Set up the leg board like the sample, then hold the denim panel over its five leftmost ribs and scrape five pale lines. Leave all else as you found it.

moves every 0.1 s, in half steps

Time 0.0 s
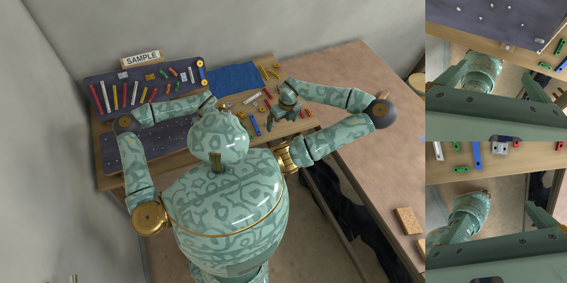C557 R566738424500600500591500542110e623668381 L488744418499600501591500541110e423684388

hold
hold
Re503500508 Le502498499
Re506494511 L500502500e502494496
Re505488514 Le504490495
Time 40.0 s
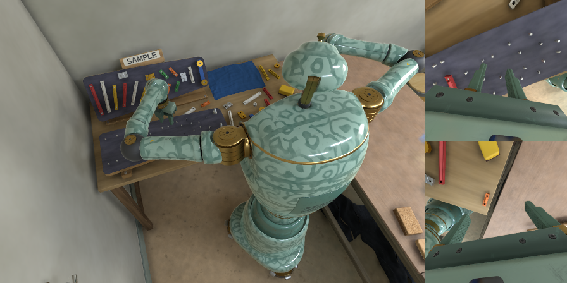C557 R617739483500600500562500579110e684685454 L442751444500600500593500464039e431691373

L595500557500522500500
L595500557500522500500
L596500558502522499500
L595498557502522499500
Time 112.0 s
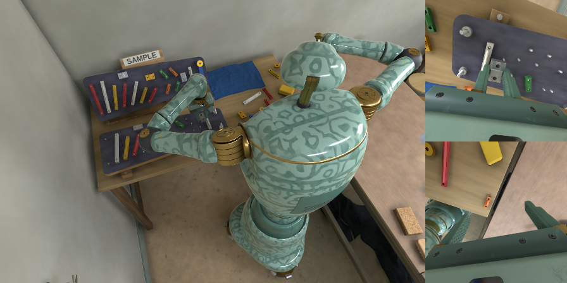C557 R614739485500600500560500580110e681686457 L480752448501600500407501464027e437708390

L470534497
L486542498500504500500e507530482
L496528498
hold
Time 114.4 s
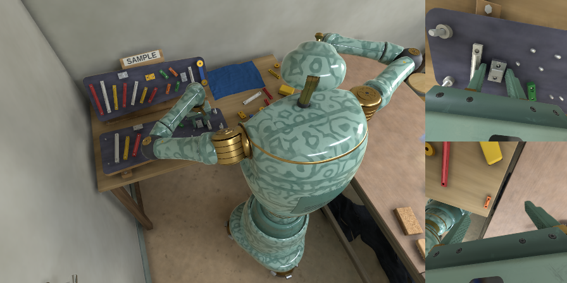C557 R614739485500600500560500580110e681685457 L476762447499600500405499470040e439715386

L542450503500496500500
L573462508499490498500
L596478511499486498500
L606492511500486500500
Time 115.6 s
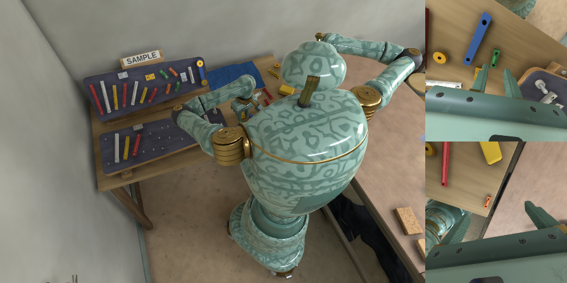C557 R614739485500600500560500580110e681685457 L528763453499600500414499449031e464717422

L502532499
hold
hold
L499500498
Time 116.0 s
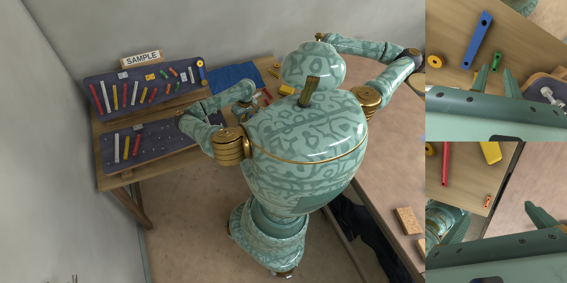C557 R614739485500600500560500580110e681686457 L529767453500600500414500449031e465721420

hold
hold
L498516501
L498532501
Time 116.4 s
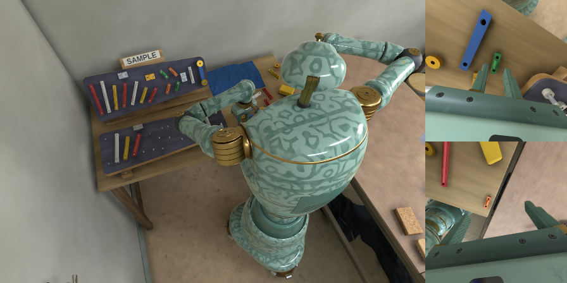C557 R614739485500600500560500580110e681686457 L528769453500600500414500449031e465722420

L498538501
L500536500
L500534500
L500528500501500502500
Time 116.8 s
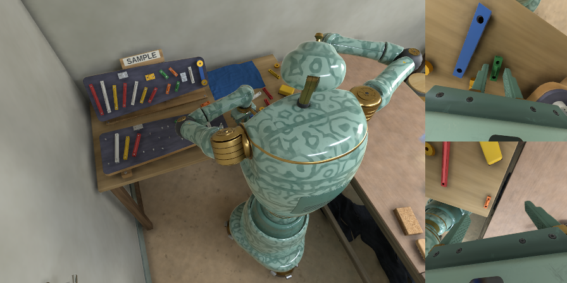C557 R614739485500600500560500580110e681686457 L528777454500600500414500449031e466728417

L499516498
hold
hold
L500500500500500500470
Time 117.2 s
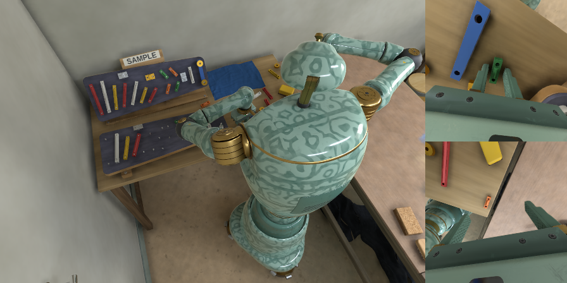C557 R614739485500600500560500580110e681686457 L528778454499600500414499449031e467729416

hold
hold
hold
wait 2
L500472500
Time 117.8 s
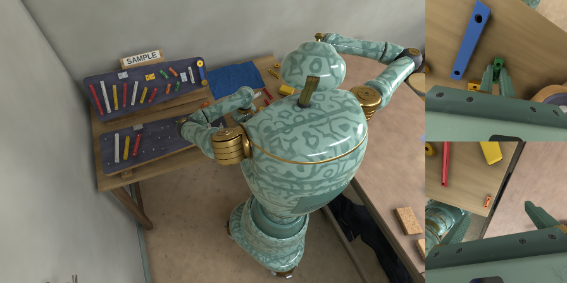C557 R614739485500600500560500580110e681686457 L528778454499600500414499449013e467729416

L500444500
L500426500
L499418498e488446527
L486416495
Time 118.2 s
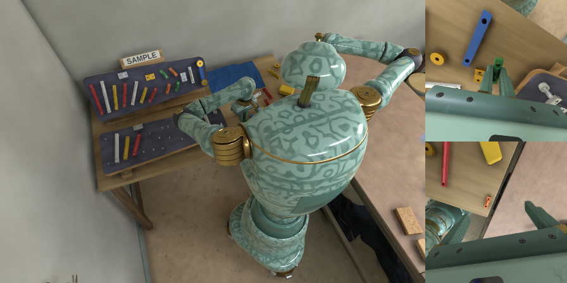C557 R614739485500600500560500580110e681686457 L528762454499600501414500449013e464719421

L473424490500502500500
L456444485499514498500
L444466482499526498500
L425484476498532501500
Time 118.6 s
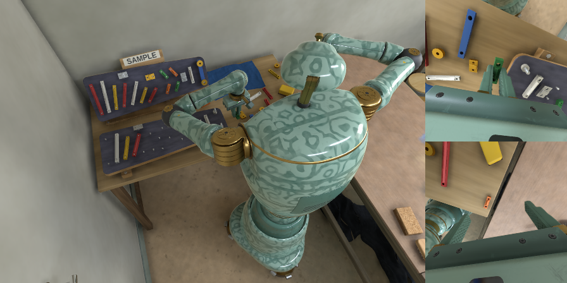C557 R614739485500600500560500580110e681686457 L518751450500600501408500460013e456710419

L408494471498536501500
L400500467500536500500e441512411
L398500467500536500500e447512405
L398500467501536502500
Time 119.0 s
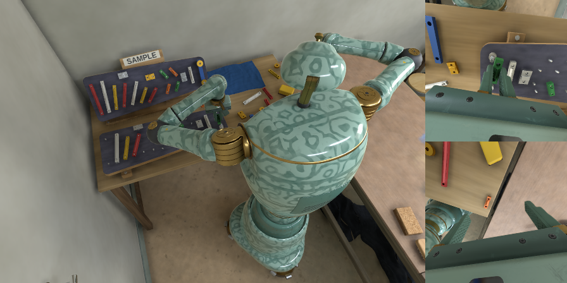C557 R614739485500600500560500580110e681685457 L499751444500600500401501483013e443712401

L399500468500538503500
L399500468498538501500
L400502470500536500500
L417512472500530500500
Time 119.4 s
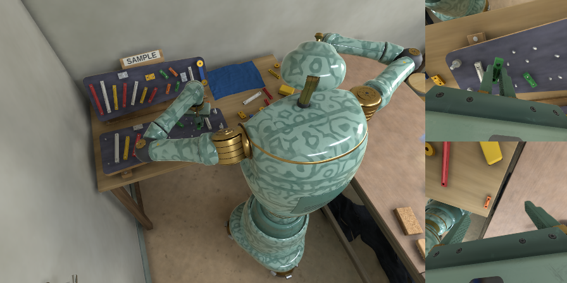C557 R614739485500600500560500580110e681685457 L475751437501600500401500513013e435710380

L440522480500524500500
L464534489500514503500
L484540495
L496526498
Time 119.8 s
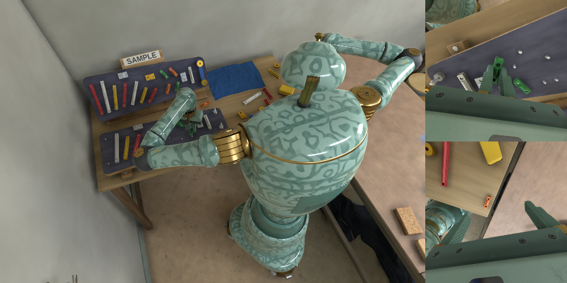C557 R614739485500600500560500580110e681685457 L468759435499600499402500521013e435711372

hold
L502500499
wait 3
L502506499
L502512499e505514496
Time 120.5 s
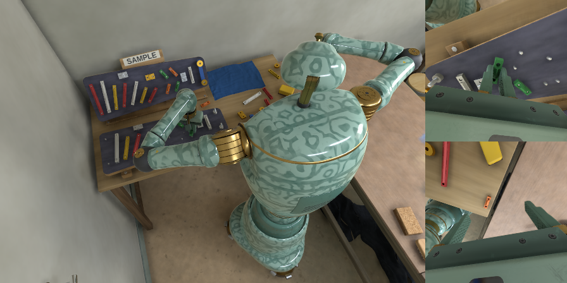C557 R614739485500600500560500580110e681685457 L468759435499600500402499521013e435712371

L500514500
L500516500
L502516499
L502514499
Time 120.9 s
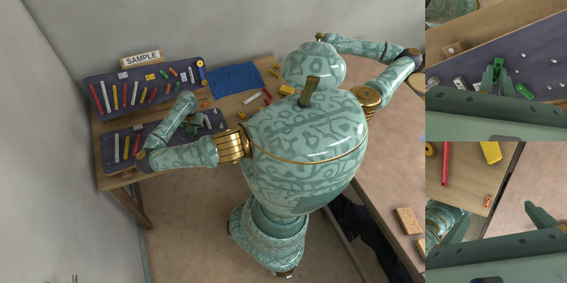C557 R614739485500600500560500580110e681685457 L468763435499600500402499521013e436714371

L500508500
hold
hold
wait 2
L502500499500500500514
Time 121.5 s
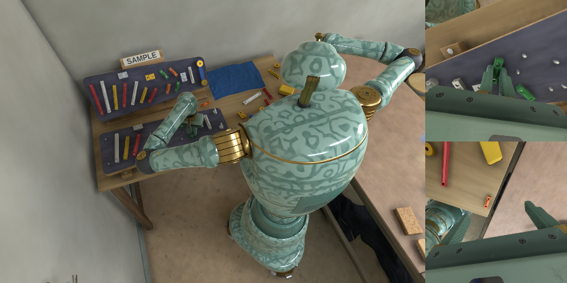C557 R614739485500600500560500580110e681685457 L468764435499600500402499521013e436715370

hold
hold
hold
L500494500
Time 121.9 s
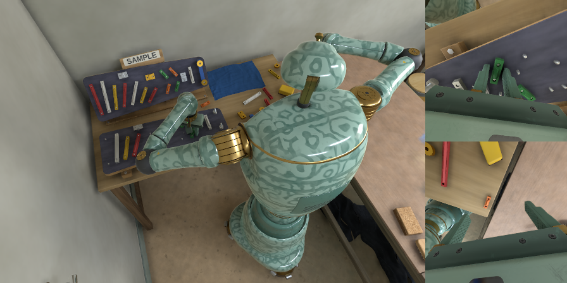C557 R614739485500600500560500580110e681685457 L469764435499600500402499521027e436715371

L500474500
L506450501500500500508
L525440506500498500500
L547444512500494500500
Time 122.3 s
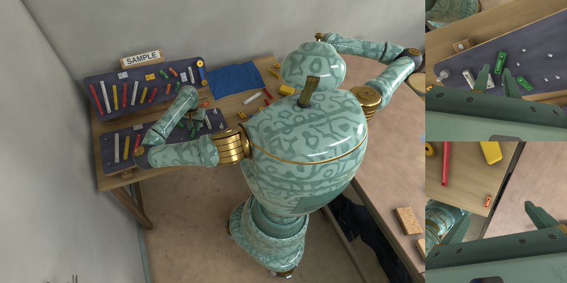C557 R614739485500600500560500580110e681685457 L472754436499600500402499520027e435711374

L573464518500488500500
L594484522499482498500
L604494525499480498500
L605498527500480500500
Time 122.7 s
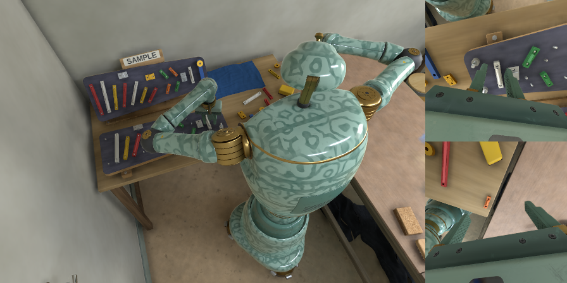C557 R614739485500600500560500580110e681685457 L492751441499600500400499508035e439711391

L604500525500480500500
L604500525500482497500e554508592
L605498527500482497500e561506589
L605498527502482499500e569500586
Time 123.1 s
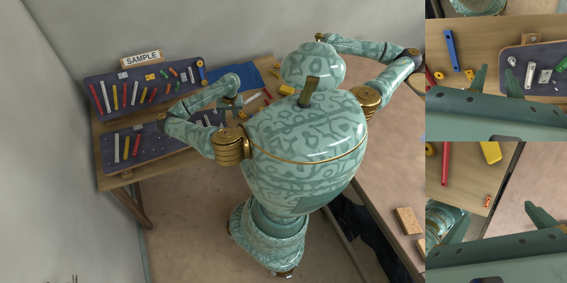C557 R614739485500600500560500580110e681686457 L514751447500600500400499494035e450712411

L605498527500482500500e575494581
L605500524499482498500e579496573
L600508523500480497500e578502561
L588520521502480499500e574514545
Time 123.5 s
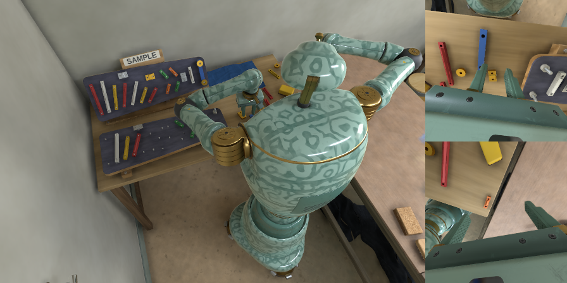C557 R614739485500600500560500580110e681685457 L536752452499600500402499480035e467711427

L568544517502486499500
L546562511
L521564504
L506554501500500497500
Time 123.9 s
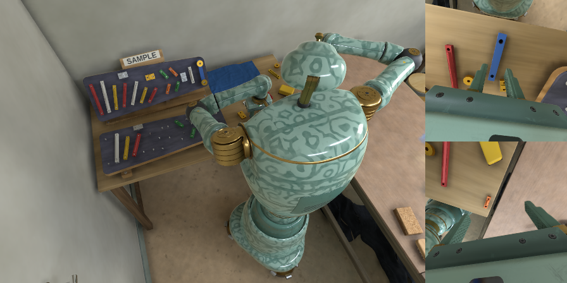C557 R614739485500600500560500580110e681685457 L544764454499600500403499476035e477719429

L499532498
hold
hold
hold
L500516500
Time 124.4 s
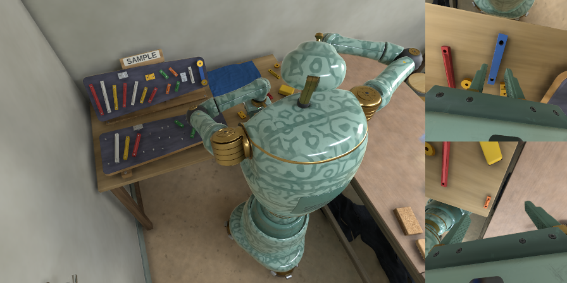C557 R614739485500600500560500580110e681685457 L544767454500600500403500476035e478723427

L498534501
L498540501501500502500e508534481
L498538501
L500532500
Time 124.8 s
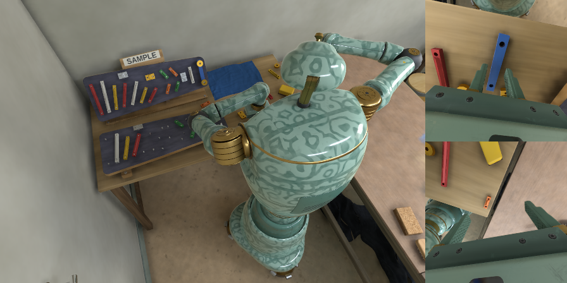C557 R614739485500600500560500580110e681685457 L544775454499600500403499476035e479729424

L500526500
L500516500
hold
hold
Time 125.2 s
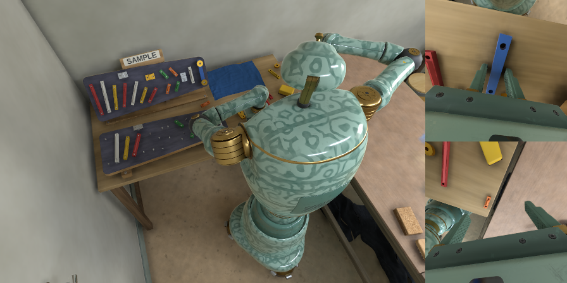C557 R614739485500600500560500580110e681685457 L544778455499600500403499476035e480732422

L499498498500500500465
hold
hold
hold
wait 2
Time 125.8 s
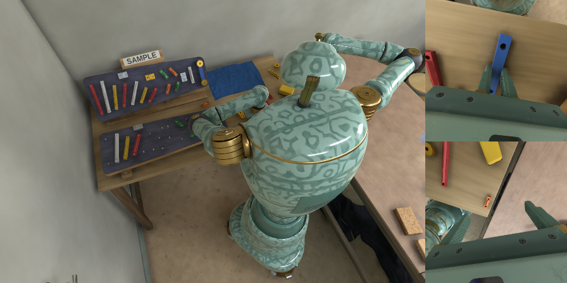C557 R614739485500600500560500580110e681685457 L544778454499600500403499476018e480732422

L502474499
L502446499
L500426500
L497418500
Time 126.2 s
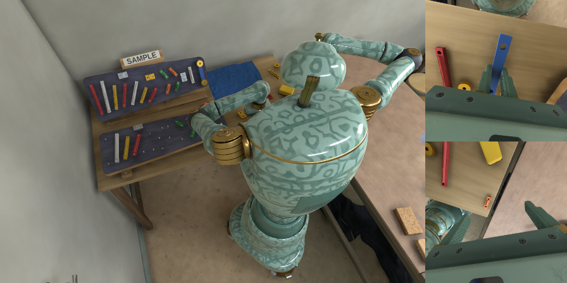C557 R614739485500600500560500580110e681685457 L544771454499600500403500476018e478725427

L493414500e487438530
L483418500
L459432498
L432450499500498500500
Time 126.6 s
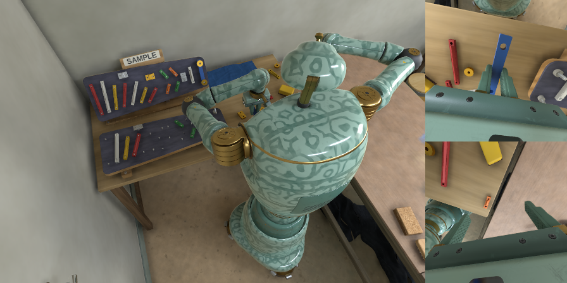C557 R614739485500600500560500580110e681686457 L539752455499600500403500476018e473711431

L410472500500496500500
L398490501500494500500
L394498499e428506437
L394500499498496501500e435508433
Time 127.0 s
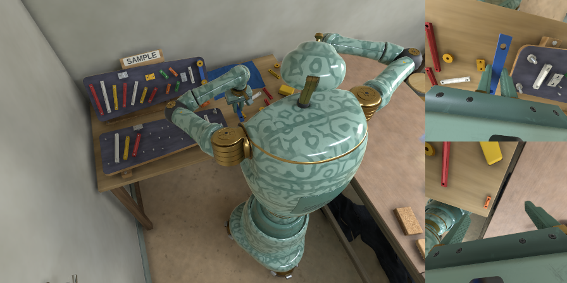C557 R614739485500600500560500580110e681686457 L519748455500600501404500473018e457709420

L397502499498494501500e443506433
L403506500
L433520497500498500500
L466532498
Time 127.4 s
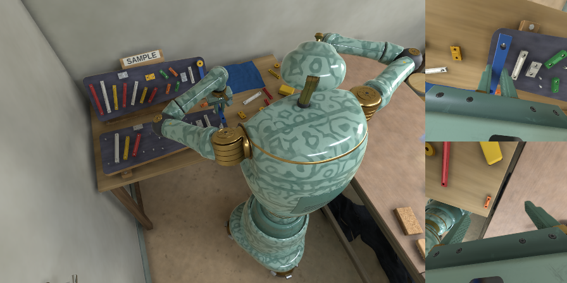C557 R614739485500600500560500580110e681685457 L501750455500600500404500470018e447711407

L490524500
hold
hold
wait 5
L502500499
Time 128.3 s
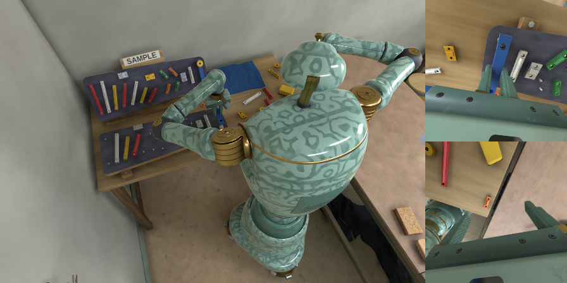C557 R614739485500600500560500580110e681685457 L498754455500600500405500470018e447713406

L502504499501500502500
L500508497
L500510497
L500512497
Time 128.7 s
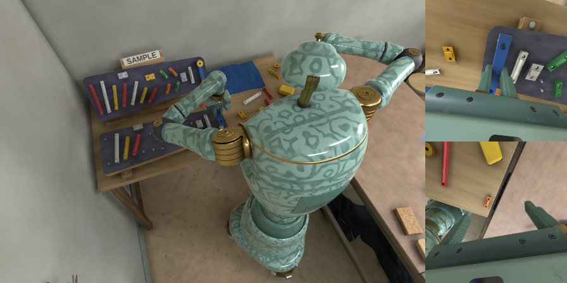C557 R614739485500600500560500580110e681685457 L498755454500600500405500470018e447714405

L500512500
L500510500
L500510500
L502510499
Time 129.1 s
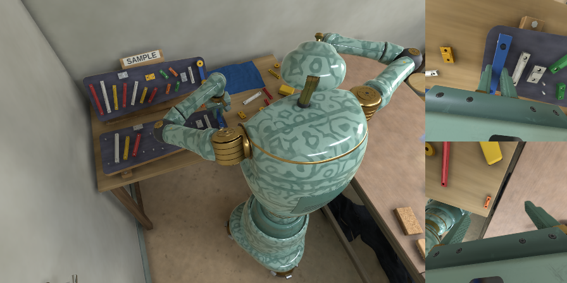C557 R614739485500600500560500580110e681685457 L498758455500600500405500470018e448716404

L500510497
L500510497
L500510500
L502510499
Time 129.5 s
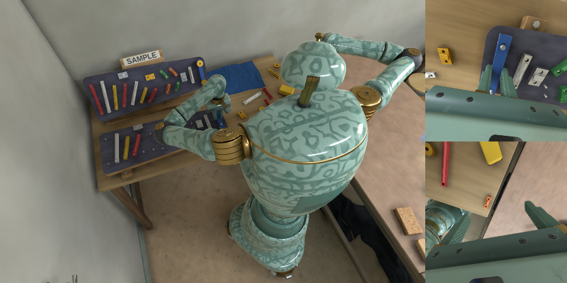C557 R614739485500600500560500580110e681685457 L498760454500600501405500470018e448718404

L502508499
hold
hold
L499502498500500500513
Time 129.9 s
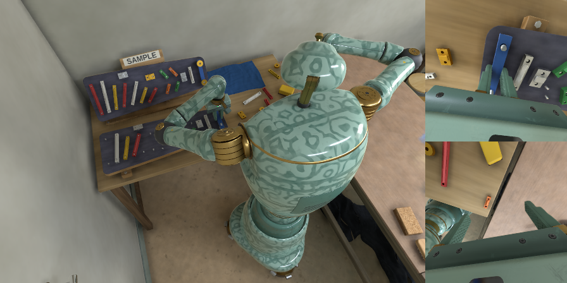C557 R614739485500600500560500580110e681685457 L499761454500600500405500470018e448719404

hold
hold
hold
L503490500
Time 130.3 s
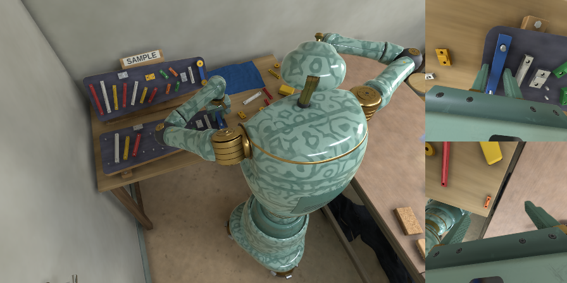C557 R614739485500600500560500580110e681685457 L498762454500600500405500470031e448719403

L505472504
L517460510500496500513
L541466522500490500500
L562478533500484500500
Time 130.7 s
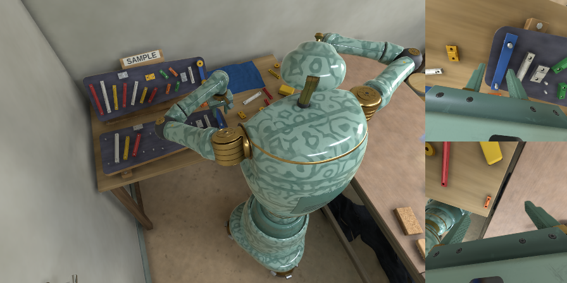C557 R614739485500600500560500580110e681685457 L503755457500600500406500467044e450714409

L577490540500480500500e556496568
L582498543500478500500
L581506545499478498500
L572518539500480497500
